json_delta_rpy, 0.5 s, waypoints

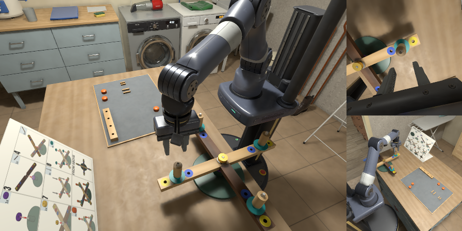R 562 314 188, 0 0 -100, 100 -7 0, 41. Base. Camera 696 637 636, -26 -69 -67, -94 34 2

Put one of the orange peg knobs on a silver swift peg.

{"arm": {"position": {"x": -21.3, "y": -171.9, "z": -16.7}, "rotation": {"roll": -0.1, "pitch": -0.3, "yaw": -33.0}}}
